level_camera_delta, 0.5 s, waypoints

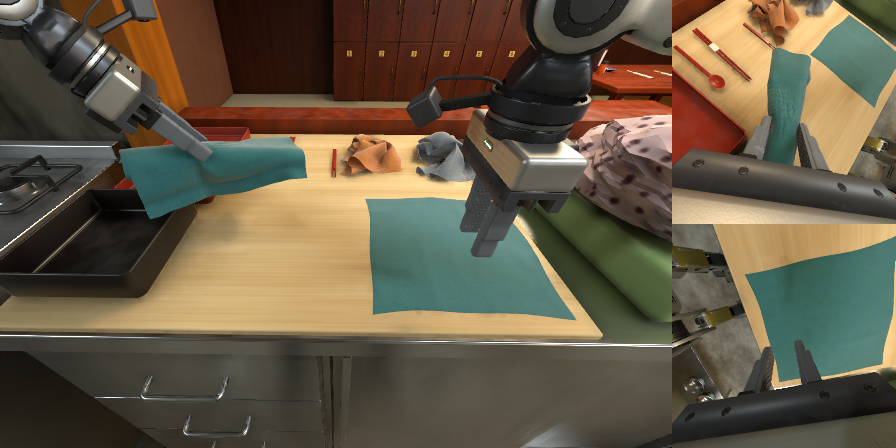R 160 214 239, 0 100 0, 3 0 100, 30. L -196 172 380, 52 81 27, 46 0 -89, 36. Base. Head 0 40. Camera 314, 0 64 77, 100 0 0

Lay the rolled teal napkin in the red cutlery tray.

R500500500 L441500555502462498496 B500500500
